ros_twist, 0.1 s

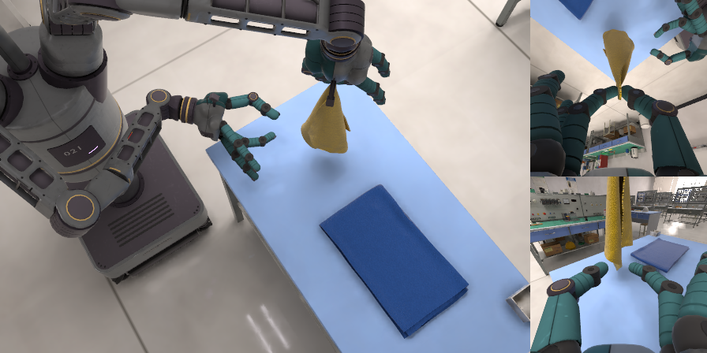R 432 540 965, 67 73 -13, 74 -67 0, 45, tips 0 -38 232, 37 164 207, 0 35 235, -37 164 206. L 550 679 1262, -20 18 -96, -70 -71 1, 0, tips 0 17 233, 37 -124 232, 0 -11 235, -37 -124 232. Camera 1093 176 2396, -34 17 -93, 54 84 -5

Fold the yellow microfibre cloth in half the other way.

right_twist: {linear: {x: 0.000, y: 0.000, z: 0.000}, angular: {x: 0.00, y: 0.00, z: 0.00}}
right_gripper: {position: 0.045}
right_thumb: {thumb_x: 0.000, thumb_y: 0.000, thumb_z: 0.000}
right_index: {index_x: 0.000, index_y: 0.000, index_z: 0.000}
right_middle: {middle_x: 0.000, middle_y: 0.000, middle_z: 0.000}
right_ring: {ring_x: 0.000, ring_y: 0.000, ring_z: 0.000}
left_twist: {linear: {x: 0.000, y: 0.000, z: 0.000}, angular: {x: 0.00, y: 0.00, z: 0.00}}
left_gripper: {position: 0.000}
left_thumb: {thumb_x: 0.000, thumb_y: 0.000, thumb_z: 0.000}
left_index: {index_x: 0.000, index_y: 0.000, index_z: 0.000}
left_middle: {middle_x: 0.000, middle_y: 0.000, middle_z: 0.000}
left_ring: {ring_x: 0.000, ring_y: 0.000, ring_z: 0.000}
